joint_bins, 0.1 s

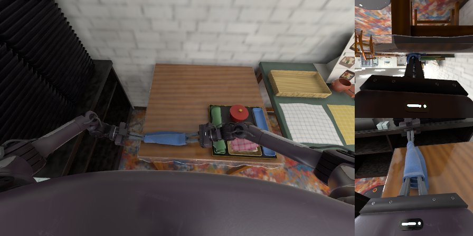R joints 34 44 -77 82 -31 26 -160, 398 -36 735, 0 88 -47, 100 0 1, 19. L joints 27 47 -57 56 -66 47 -20, 393 211 728, 0 -93 -37, 100 -4 8, 4. Torso joints 738. Base. Head 3 60. Camera 121 4 1432, 50 3 -87, 5 -100 0

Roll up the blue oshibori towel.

128 128 128 128 128 128 128 91 128 128 128 128 128 128 128 10 128 128 128 128 128 128
